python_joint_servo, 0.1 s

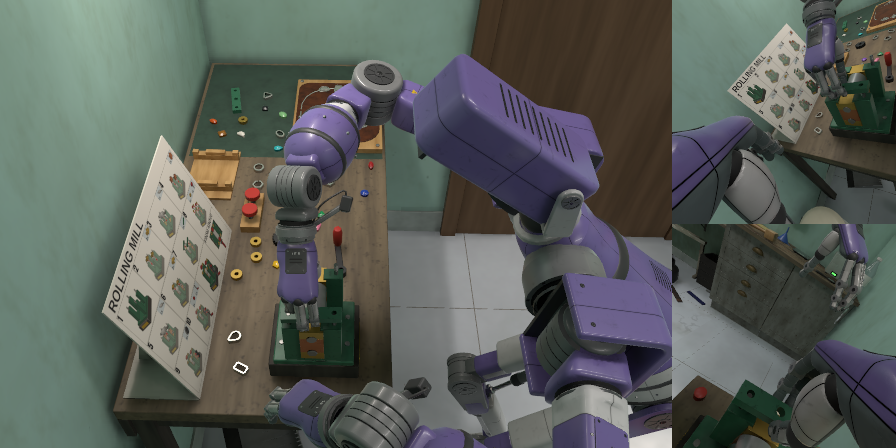R joints 136 25 -94 95 119 -56 -24, 476 68 199, -5 1 -100, 1 100 1, 19, tips 15 31 124, 24 64 125, 7 65 125, -10 43 56. L joints 133 84 -72 113 107 -78 -7, 448 310 273, 0 0 -100, -77 64 0, 96, tips 15 12 123, 21 -106 124, 4 -106 125, -13 -107 122. Torso joints 318. Base. Camera 407 672 1095, 3 -67 -74, -100 -3 -1
right.servo_j([2.374, 0.439, -1.640, 1.659, 2.070, -0.984, -0.419])
right.gripper.move(0.019)
right.move_thumb(0.015, 0.031, 0.124)
right.move_index(0.024, 0.064, 0.125)
right.move_middle(0.007, 0.065, 0.125)
right.move_ring(-0.010, 0.043, 0.056)
left.servo_j([2.327, 1.468, -1.262, 1.971, 1.873, -1.360, -0.129])
left.gripper.move(0.096)
left.move_thumb(0.015, 0.012, 0.123)
left.move_index(0.021, -0.106, 0.124)
left.move_middle(0.004, -0.106, 0.125)
left.move_ring(-0.013, -0.107, 0.122)
torso.move(0.318)
base.move(0.000, 0.000, 0.000)

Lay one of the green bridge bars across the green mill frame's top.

right.servo_j([2.363, 0.440, -1.644, 1.664, 2.060, -0.975, -0.419])
right.gripper.move(0.004)
right.move_thumb(0.017, 0.053, 0.116)
right.move_index(0.022, 0.053, 0.121)
right.move_middle(0.006, 0.054, 0.120)
